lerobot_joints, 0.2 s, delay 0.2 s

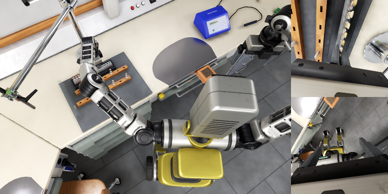R joints 169 28 -123 80 -27 115 -134, 295 -172 427, 0 0 -100, 0 -100 0, 110. L joints -50 131 18 60 -47 74 -69, 483 521 70, 0 0 -100, 83 56 0, 4. Torso joints 354. Base. Camera -135 212 1033, 40 1 -92, 3 -100 0
{"right_j1.pos": 169.2, "right_j2.pos": 27.8, "right_j3.pos": -123.3, "right_j4.pos": 80.1, "right_j5.pos": -26.9, "right_j6.pos": 115.2, "right_j7.pos": -134.3, "right_grip.pos": 100, "left_j1.pos": -49.6, "left_j2.pos": 130.5, "left_j3.pos": 18.1, "left_j4.pos": 59.6, "left_j5.pos": -47.4, "left_j6.pos": 73.9, "left_j7.pos": -68.7, "left_grip.pos": 3, "t1.pos": 353.8, "forward.pos": 0.0, "left.pos": 0.0, "turn_left.pos": 0.0}

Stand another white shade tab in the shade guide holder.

{"right_j1.pos": 169.2, "right_j2.pos": 27.9, "right_j3.pos": -123.3, "right_j4.pos": 80.1, "right_j5.pos": -26.9, "right_j6.pos": 115.2, "right_j7.pos": -134.3, "right_grip.pos": 100, "left_j1.pos": -49.8, "left_j2.pos": 130.4, "left_j3.pos": 18.1, "left_j4.pos": 59.7, "left_j5.pos": -47.4, "left_j6.pos": 73.5, "left_j7.pos": -68.7, "left_grip.pos": 0, "t1.pos": 353.8, "forward.pos": 0.0, "left.pos": 0.0, "turn_left.pos": 0.0}
